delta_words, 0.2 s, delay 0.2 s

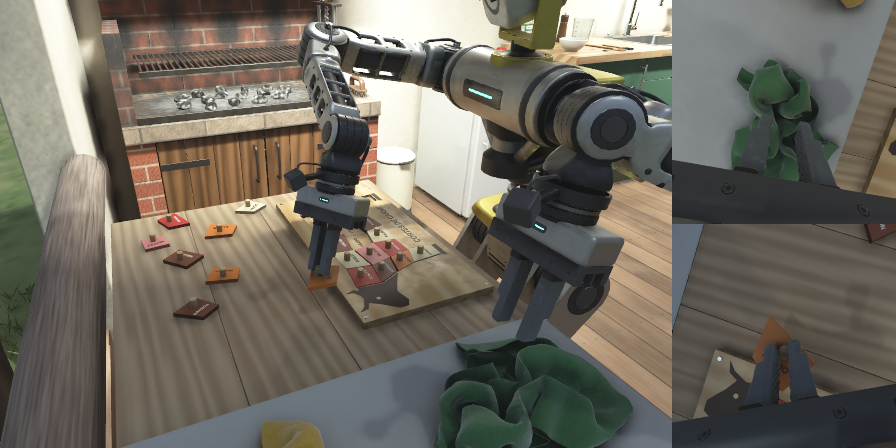R -28 422 660, -20 93 -31, -82 1 57, 10. L 187 325 400, -22 97 -11, -44 0 90, 25. Base. Camera 498, 0 47 88, 100 0 0

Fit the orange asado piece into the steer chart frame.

R right 31 up 6 away 90 ccw 9 tipright 3 close 3 L right 0 B500500500
